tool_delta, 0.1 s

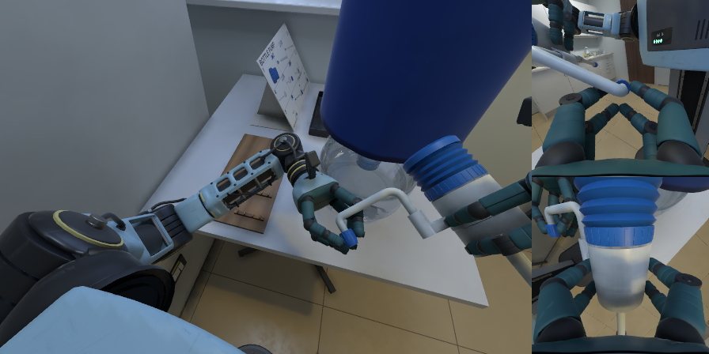R 275 257 158, -10 97 24, 92 -1 40, 63, tips 18 -40 131, 19 39 131, -19 39 131, -19 -39 131. L 126 348 182, 35 -3 -94, -92 16 -35, 19, tips 18 19 131, 19 -16 131, -19 -9 131, -19 5 132. Base. Head 35 48. Camera 1312, 0 74 67, 100 0 0

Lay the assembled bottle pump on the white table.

R500500500500500500485t500535491i504447477m504448477r504552477 L501501500502500493495t500495498i500507497m500508497r500493496 B500500500
